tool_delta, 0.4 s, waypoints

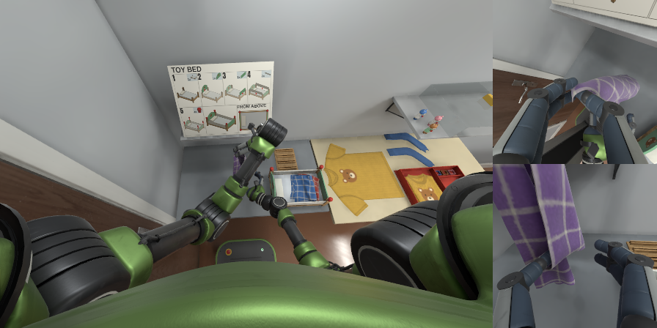R 16 859 386, -26 31 91, 96 0 27, 59, tips 0 -39 146, 12 37 147, -12 37 147. L -36 657 408, -73 68 4, 60 61 52, 0, tips 0 5 146, 12 -4 147, -12 -5 146. Base. Camera 1063, 0 88 47, 100 0 0

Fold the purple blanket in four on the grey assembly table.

R500498502500500500489t500506500i500495500m500495500 L500499499t500482491i500515492m500513494 B500500500
